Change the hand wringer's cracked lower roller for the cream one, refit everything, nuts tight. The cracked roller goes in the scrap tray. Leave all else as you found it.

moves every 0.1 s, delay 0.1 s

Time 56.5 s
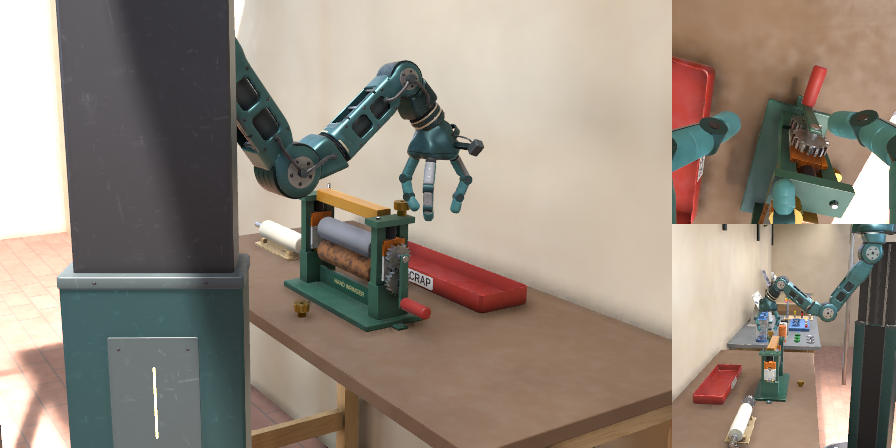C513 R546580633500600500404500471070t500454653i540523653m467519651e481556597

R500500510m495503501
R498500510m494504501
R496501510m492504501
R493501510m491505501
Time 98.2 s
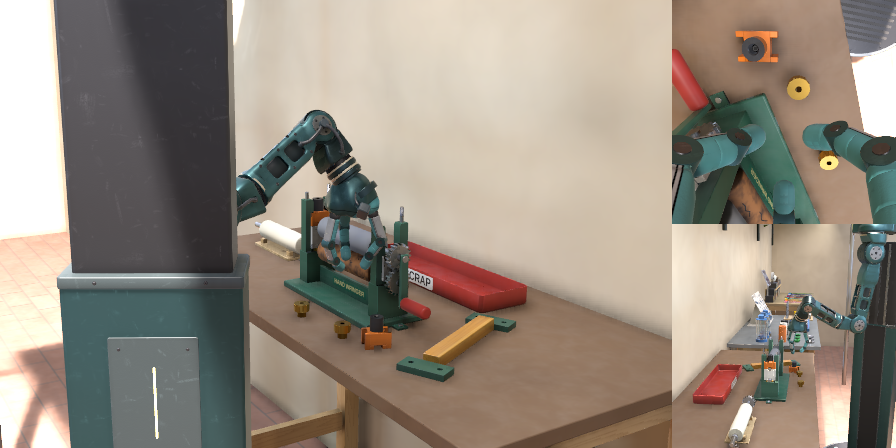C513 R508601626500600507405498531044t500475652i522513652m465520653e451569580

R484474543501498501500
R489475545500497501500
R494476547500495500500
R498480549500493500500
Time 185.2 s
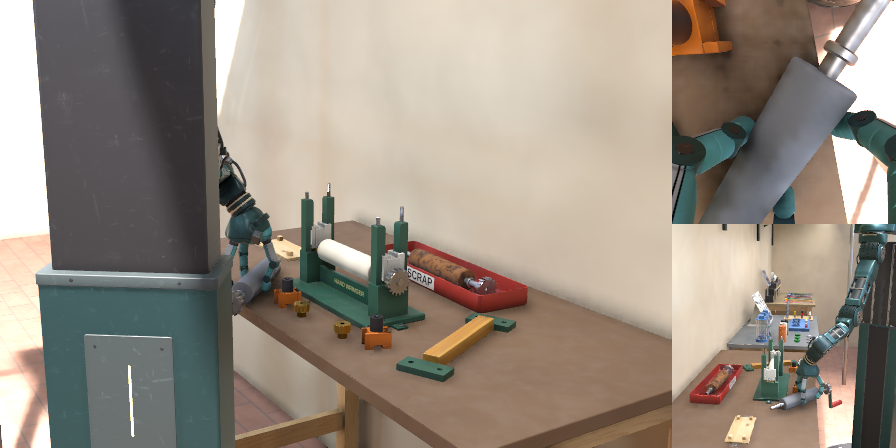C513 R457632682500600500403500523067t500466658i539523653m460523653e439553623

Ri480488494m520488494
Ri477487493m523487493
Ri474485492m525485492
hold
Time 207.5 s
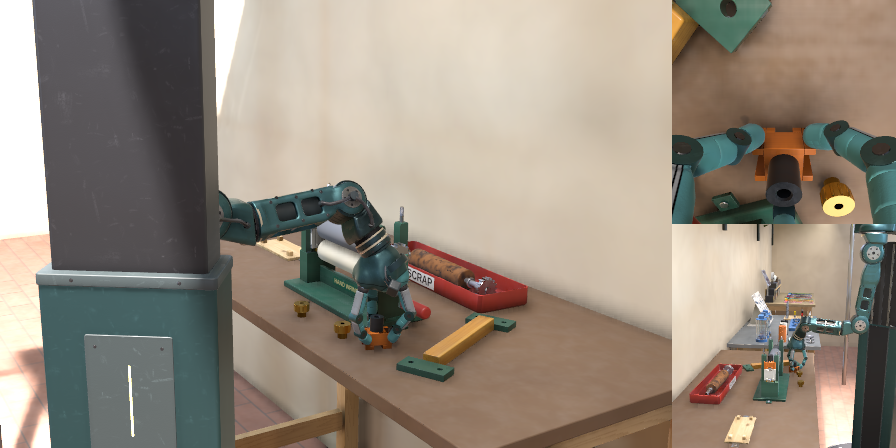C513 R521631607498600507406496533040t500474652i523513653m471517656e447570576

hold
R500495500
R500487501500499500500
R502471504500495499500
R503456508500492500500
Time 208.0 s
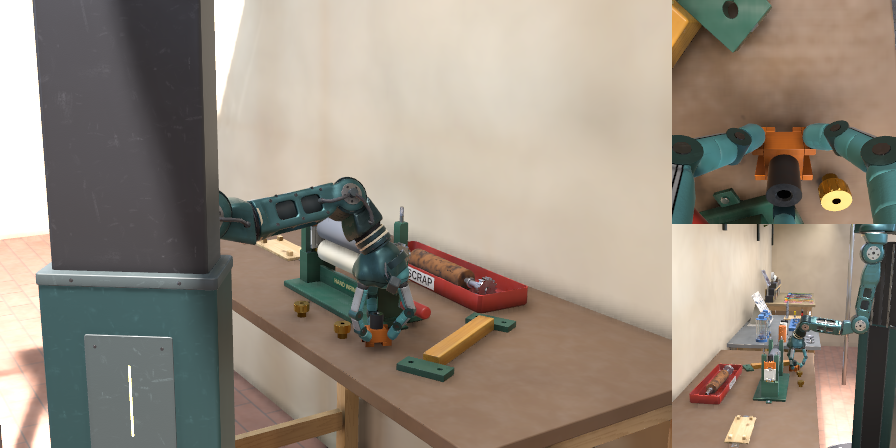C513 R521629607498600507405496532040t500474652i522513652m471517656e447570576

R504449513500490500500
R505448517500488500500
R505448519500489500500
R505448519500491500500
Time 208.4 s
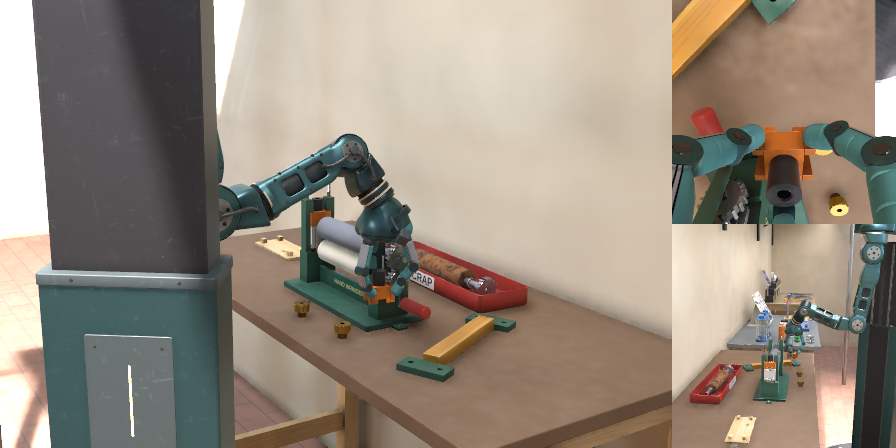C513 R522608612498600507402497518040t500474652i522513652m471517656e452569579

R504448519500492501500
R505448520500494501500
R506451524500495500500
R506456530500495500500
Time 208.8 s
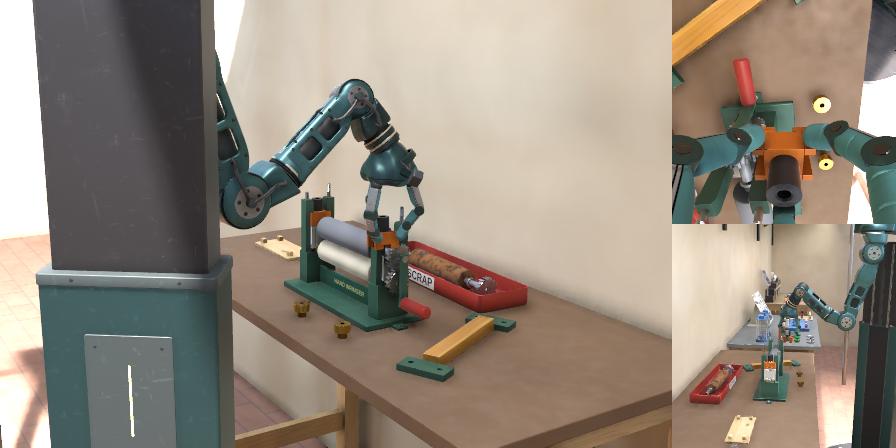C513 R524585620497600506400497506040t500474652i522513652m471517656e464566588

R507469536500495501500
R508483538500496501500
R506501528500497500500
R504514516
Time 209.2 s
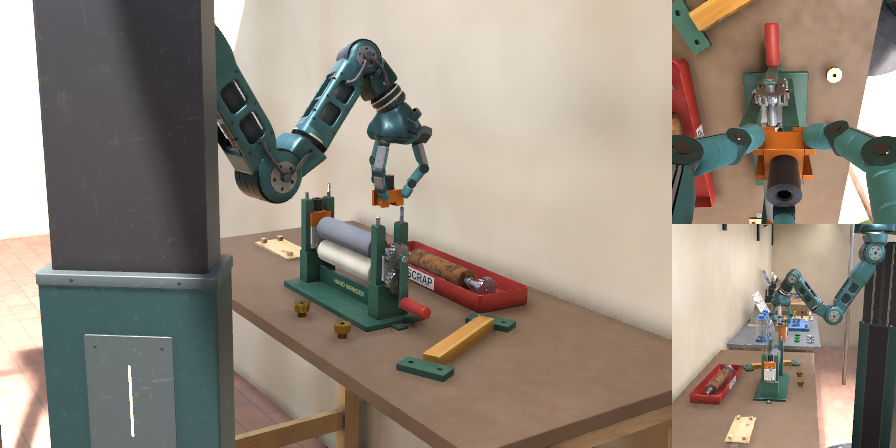C513 R528571635496600506400496499040t500474652i522513652m471517656e474558600

R501522506501499500500
R500522501
R500514499
R500505499
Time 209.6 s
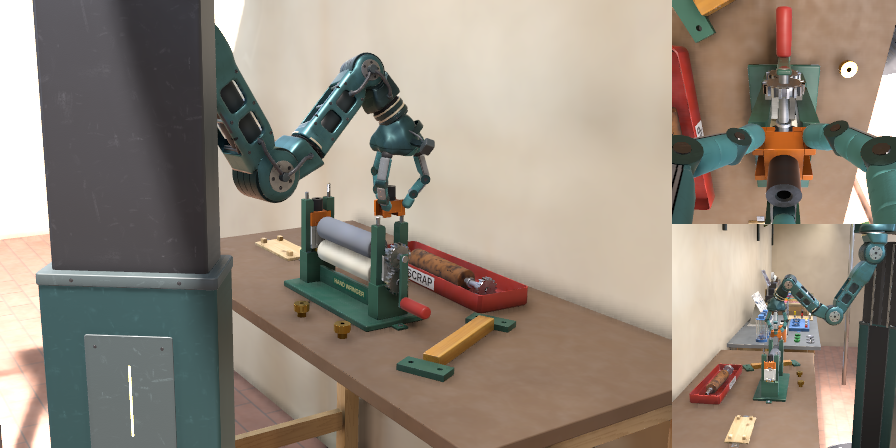C513 R528579639496600506400496497040t500474652i522513652m471517656e472559600

hold
hold
R500500499502501502500
R501502498504501503500
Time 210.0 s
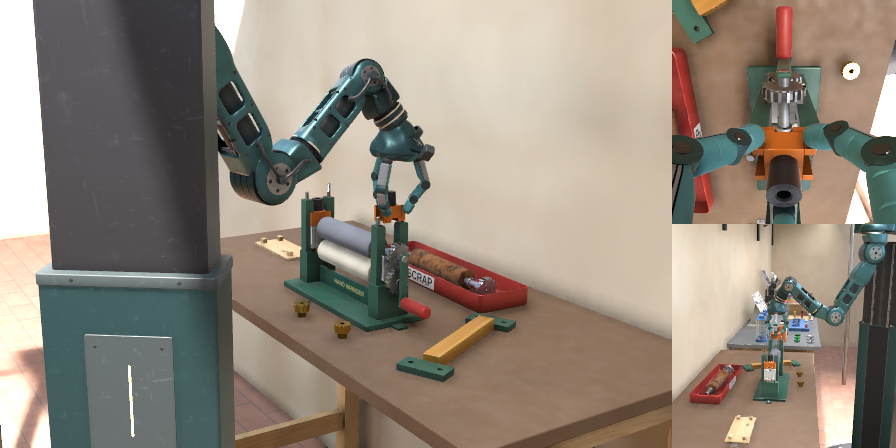C513 R529581639496600506400497497040t500474652i522513652m471517656e472559599

R501506498
R501509499501500501500
R500506500
hold
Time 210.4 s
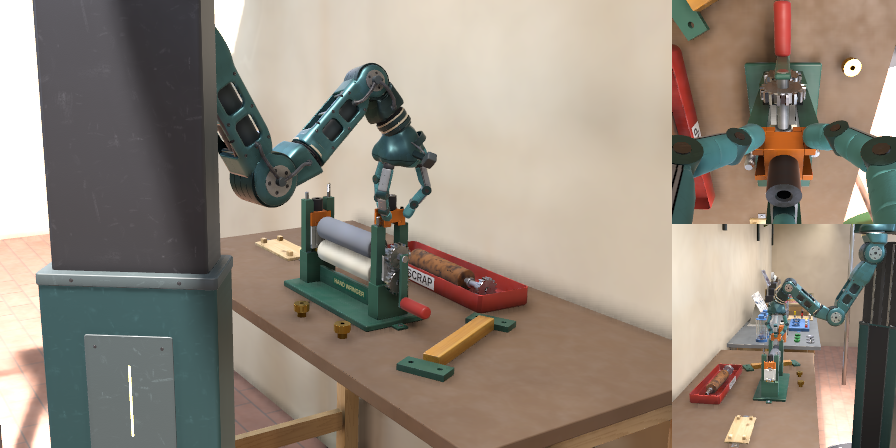C513 R529583638493599510400494498040t500474652i522513652m471517656e472560597

hold
R500508500
R500517500
R500522500
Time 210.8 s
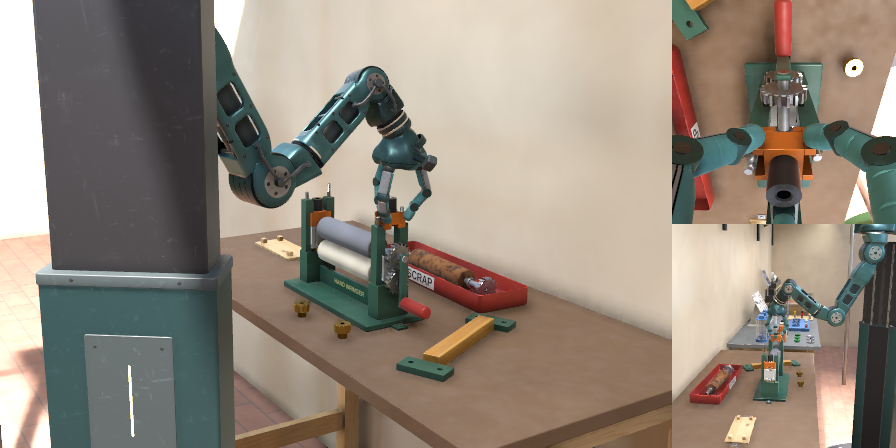C513 R529585638493599510400493498040t500474652i522513652m471517656e471560597

R500524500
R500520500
R499514500
R499507500
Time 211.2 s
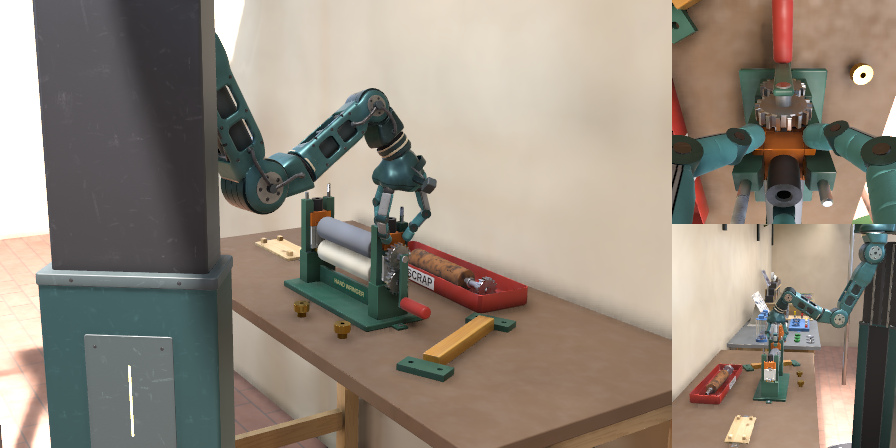C513 R529594638493599510400493498040t500474652i522513652m471517656e468562594

R500502500
hold
hold
Rt500490500i506504500m495503500
Rt500485499i510506500m492504500
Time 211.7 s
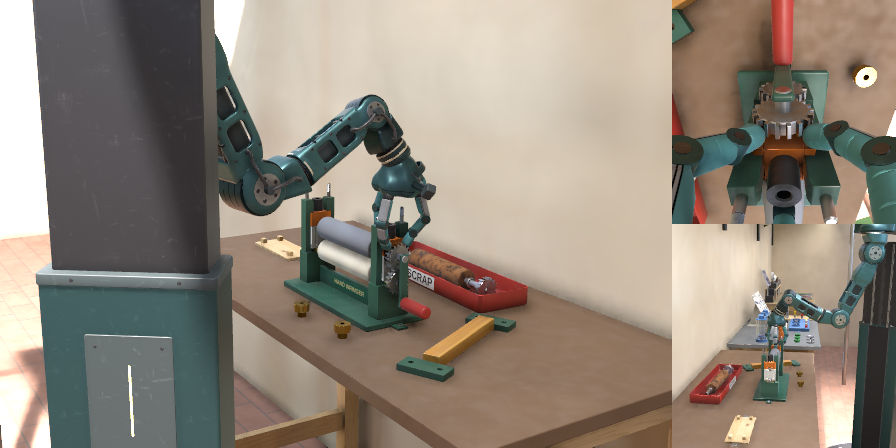C513 R529596638493599510400493498040t500474652i522513652m471517656e467563594

Ri509505499m490506500
Rt500494500i506504500m494503500
Rt500503500i500500501m499500498
Rt500506501i498499501
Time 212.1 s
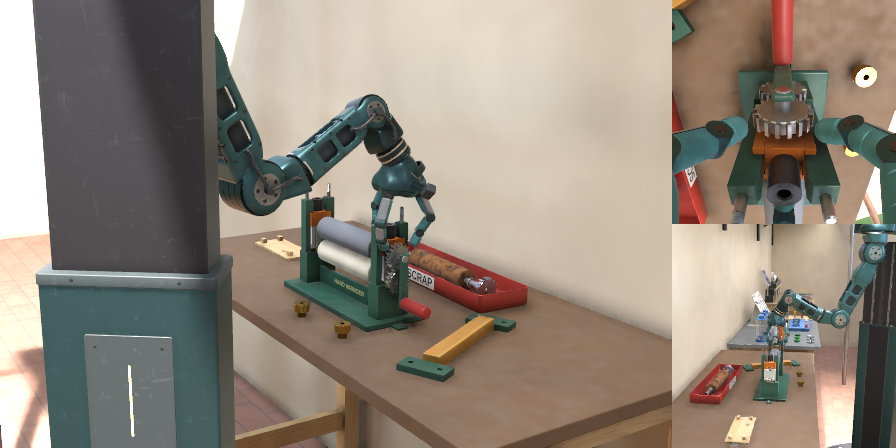C513 R529596638493599510400493498063t500460652i532518652m463522656e467563594

Rt500506500i497498500m502499497
hold
hold
R500488500t500496500i504502500m502499499
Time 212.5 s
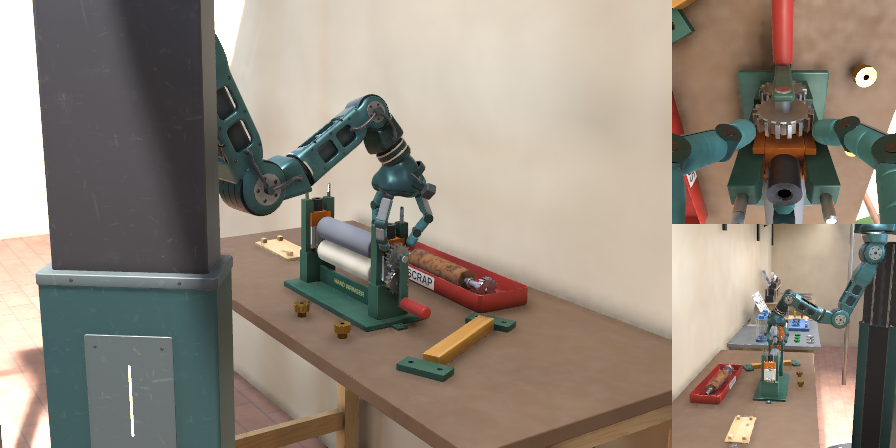C513 R529596638493599510400493498055t500466652i529517652m465520653e467563594

R500474500t500490500i509505500m497502500
R500463500t500485500i513508500m492505500
R500459499t500482500i516509500m487508500
R501464498500501500500t500482500i516509500m484509500
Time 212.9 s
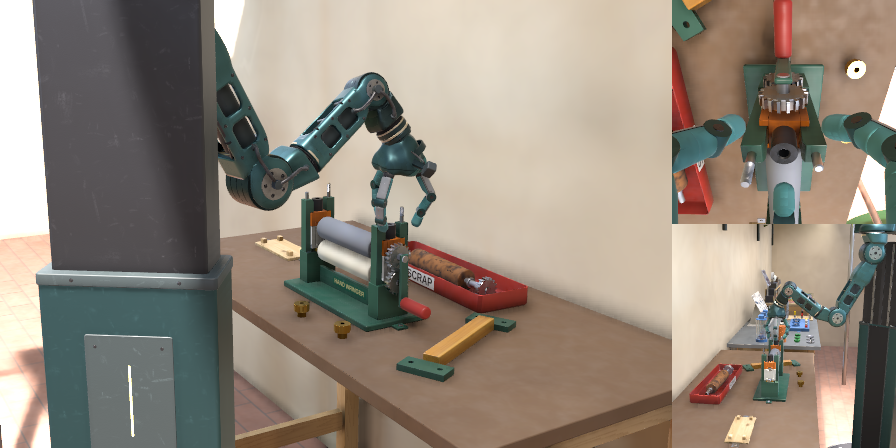C513 R529584638494599510400494498072t500455652i538522653m461522653e470561596

R504474494500502501500t500485500i513508500m487508500
R512487483499503501500
R521498471499504500500t500496500
R526512467499506500500
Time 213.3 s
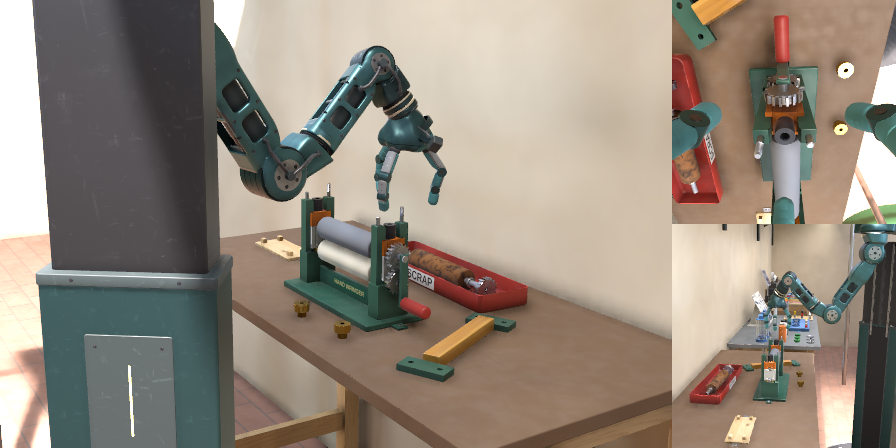C513 R532575633493599510400493501106t500438652i553530653m447531653e476558598

R527524468498508500500
R525535474498509499500
R522541480498510499500
R519545485498511499500
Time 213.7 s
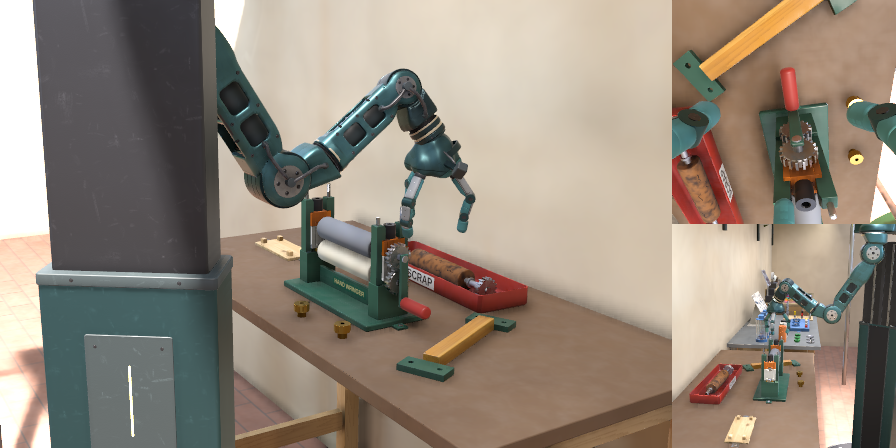C513 R544587620495599509401493513107t500438652i553531653m446531653e478559592

R518546488497512498500
R518547488497513498500
R518547487497515498500
R517547486496518498500
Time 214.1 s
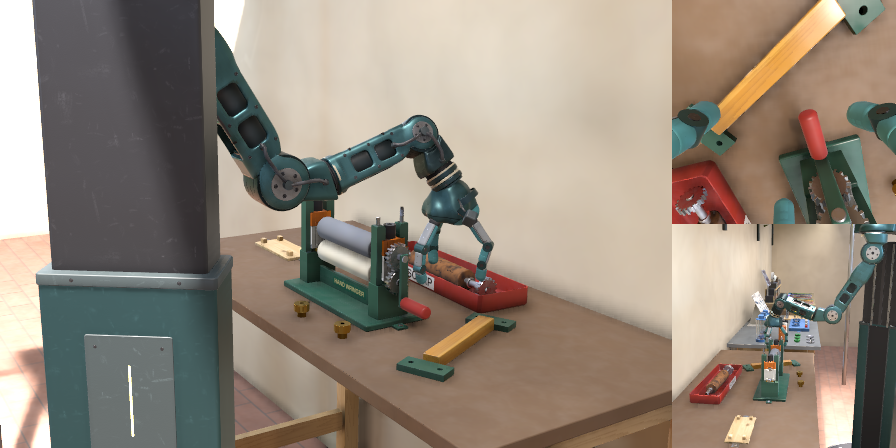C513 R552607614497600505405495532107t500438652i553531653m446531653e478559590

R516543487496518498500
R511535491497514498500
R506525495498510498500
R502513498
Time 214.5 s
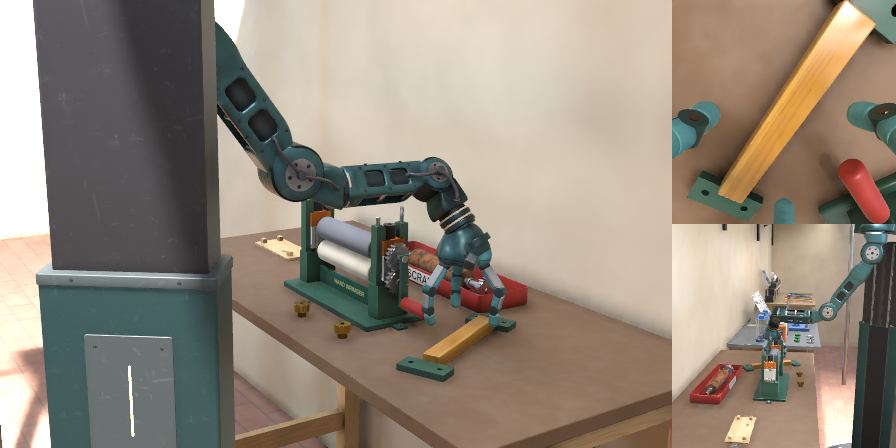C513 R558624609499600501415499553107t500438652i553531653m446531653e483556591

hold
hold
R499509501
R498518501
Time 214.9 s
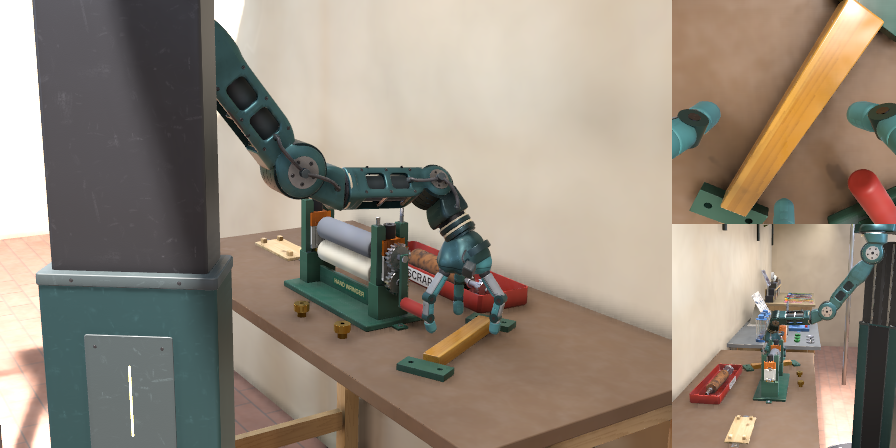C513 R558626609500600500417500555107t500438652i553531653m446531653e484555592

R499520501
R500517501
R500510500
hold
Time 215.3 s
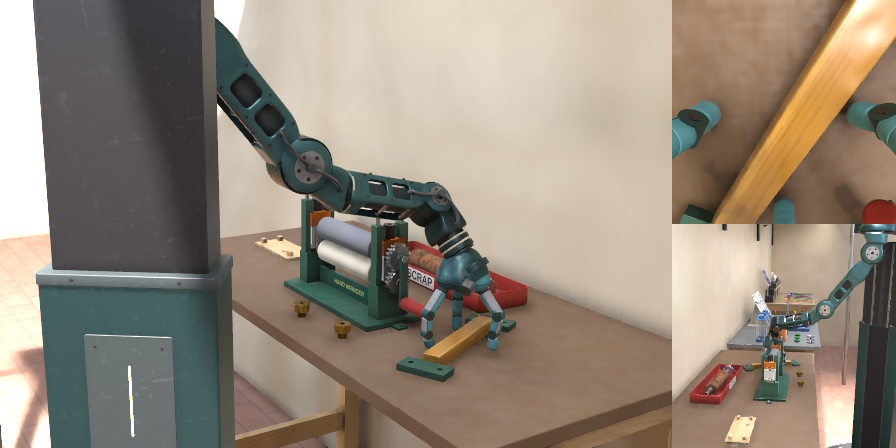C513 R558634609500600500416500555107t500438652i553531653m446531653e486553593

R500499500
hold
Rt500514500i492495500m509495500
Rt500536500i478488500m522487500
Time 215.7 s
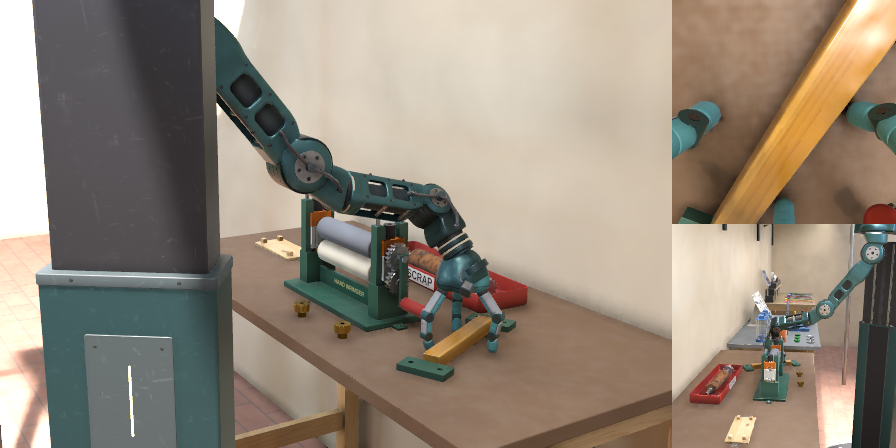C513 R558634609500600500417500555107t500438652i553531653m446531653e487553593

Rt500529504
Rt500527501
Rt500528496
Rt500532492i495497499m505497499
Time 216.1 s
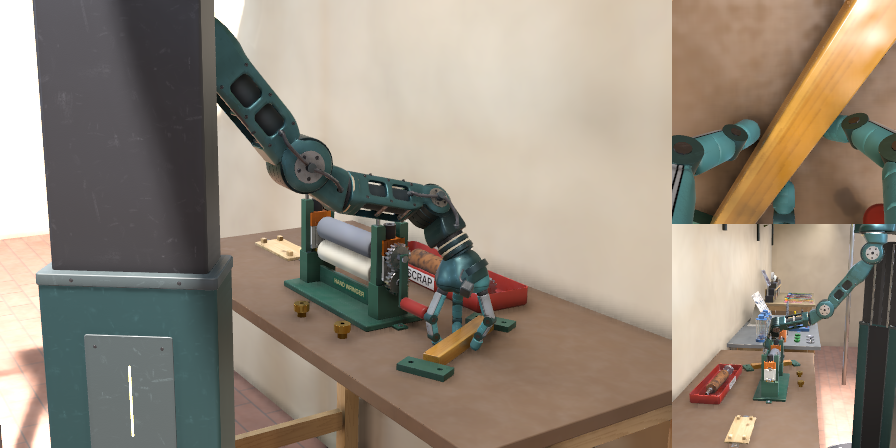C513 R557634609500600500417500555054t500473655i534520653m466520653e487553593

Rt500533489i494496498m506497498
Rt500536485i491495498m508495498
Rt500536483i488493497m511494497
Ri486492496m513493496
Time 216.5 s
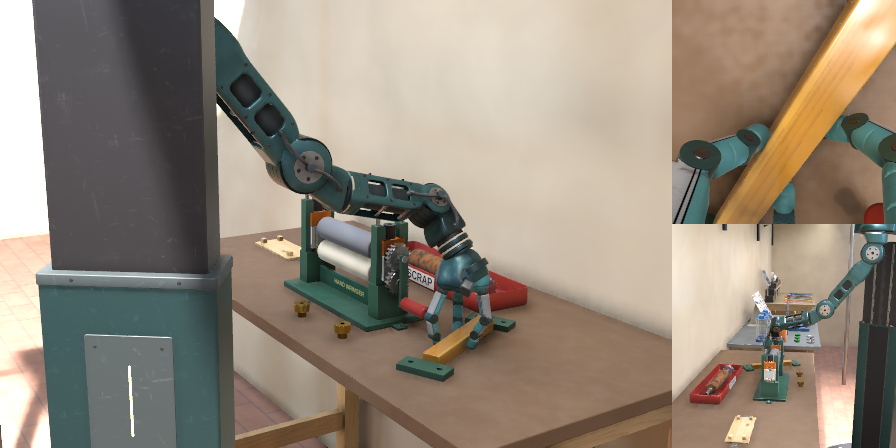C513 R558634609501600500417501555051t500478657i535520653m465520653e486553593

Ri484491494m515491494
hold
hold
R500494500
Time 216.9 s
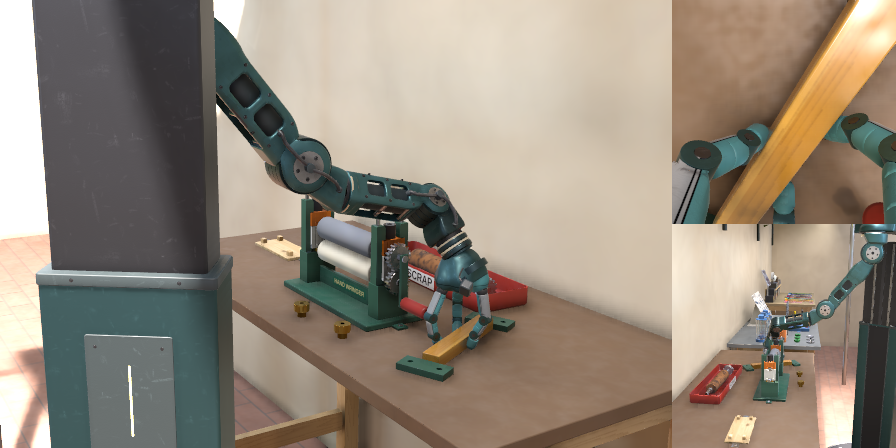C513 R558634609501600500416501555050t500478657i534520653m466520653e486553593

R500485501
R497470507500496500500
R494456515500491500500
R490450523500488500500
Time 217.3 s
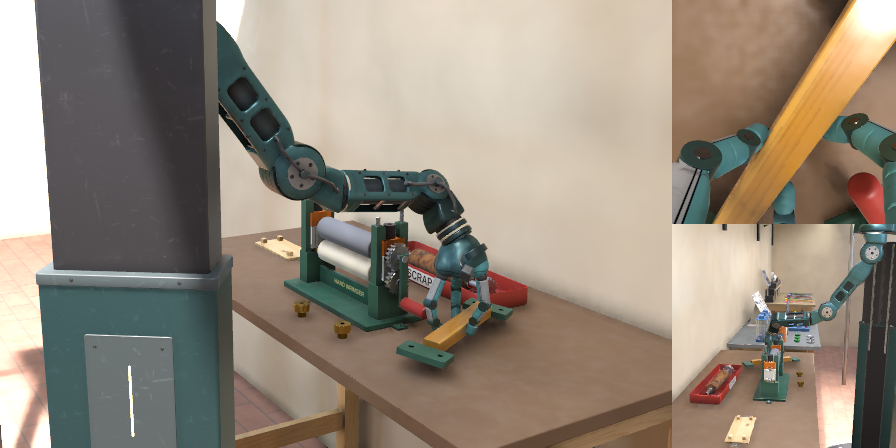C513 R557626612501600500414501552050t500478657i534520652m466519652e483556592

R487451530500487500500
R486454533500486500500
R487457534500485500500
R487457535500484500500
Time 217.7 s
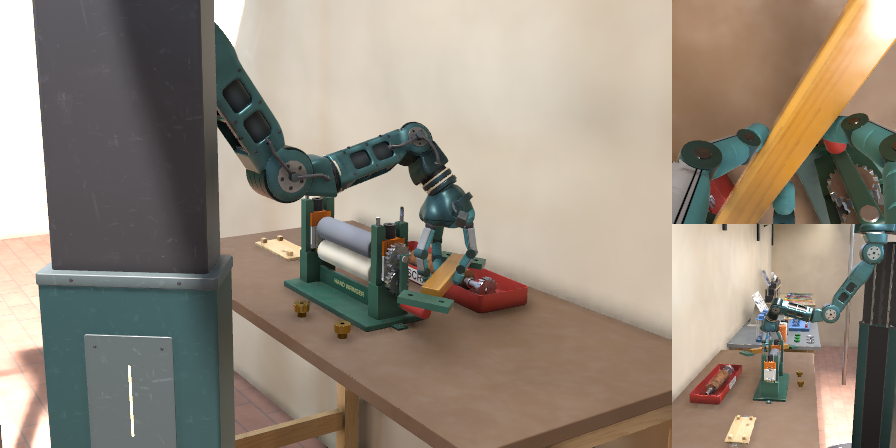C513 R551606624501600500406501533050t500478657i534520652m466519652e479557595

R487457535500483500500
R487456534500480500500
R486456534500478500500
R481459533500476500500
